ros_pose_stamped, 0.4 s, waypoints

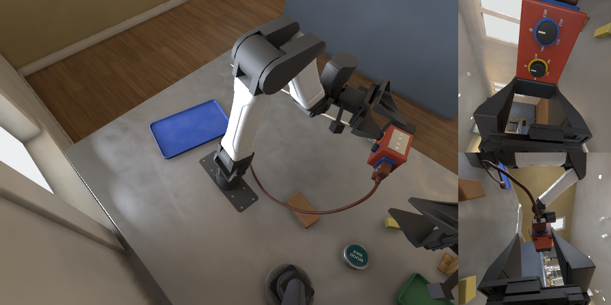R 251 -23 164, 4 100 3, 2 -4 100, 60. L 391 101 173, 33 -94 -3, -6 1 -100, 61. Camera -119 55 631, 32 42 -85, 80 -60 0
right_pose: {position: {x: 0.2512, y: -0.0234, z: 0.1645}, orientation: {x: 0.021, y: 0.694, z: 0.719, w: 0.009}}
right_gripper: {position: 0.0600}
left_pose: {position: {x: 0.3908, y: 0.1006, z: 0.1728}, orientation: {x: -0.141, y: 0.703, z: -0.690, w: 0.099}}
left_gripper: {position: 0.0609}

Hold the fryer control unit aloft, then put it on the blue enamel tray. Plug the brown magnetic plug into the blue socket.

right_pose: {position: {x: 0.2515, y: -0.0363, z: 0.1685}, orientation: {x: 0.022, y: 0.693, z: 0.720, w: 0.010}}
left_pose: {position: {x: 0.4149, y: 0.1826, z: 0.1728}, orientation: {x: -0.310, y: 0.684, z: -0.650, w: 0.121}}
left_gripper: {position: 0.0509}
